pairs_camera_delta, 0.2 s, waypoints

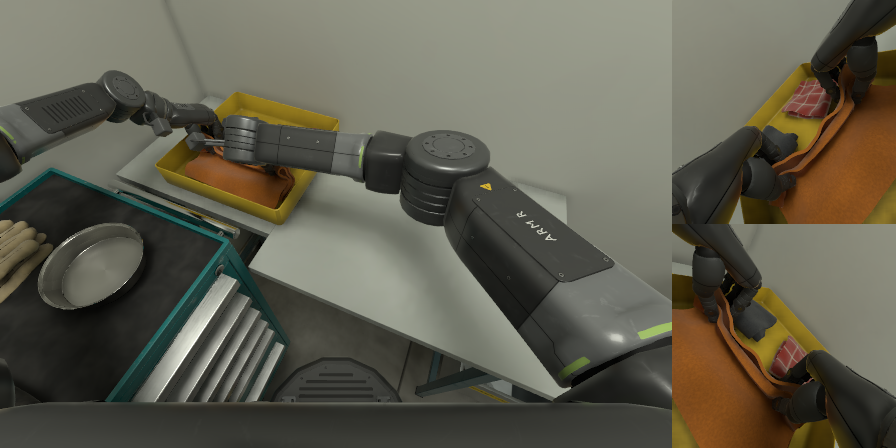R -152 -136 683, 0 46 89, 6 -88 46, 3, tips 16 37 126, 22 54 127, 4 54 127, -13 47 122, -28 49 109. L -301 -194 714, 8 49 87, -68 66 -31, 2, tips 16 -36 126, 21 -53 126, 4 -53 126, -12 -47 122, -27 -49 110. Base. Head 0 55. Camera 531, 0 -56 -83

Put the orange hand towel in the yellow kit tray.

R: position x=+0 y=+0 z=+0 rotation rx=+0.0 ry=+0.0 rz=-0.1 grip=-3 thumb thumb_x=+1 thumb_y=+22 thumb_z=-10 index index_x=-2 index_y=-10 index_z=-5 middle middle_x=+0 middle_y=-3 middle_z=-4 ring ring_x=+0 ring_y=+5 ring_z=+0 little little_x=+0 little_y=+4 little_z=+1 | L: position x=-1 y=+0 z=+0 rotation rx=+0.1 ry=-0.1 rz=+0.0 grip=-2 thumb thumb_x=+1 thumb_y=-21 thumb_z=-9 index index_x=+0 index_y=+9 index_z=-4 middle middle_x=+1 middle_y=+3 middle_z=-3 ring ring_x=-1 ring_y=-7 ring_z=+1 little little_x=-1 little_y=-6 little_z=+0 | base forward=+0 left=+0 turn_left=+0.0
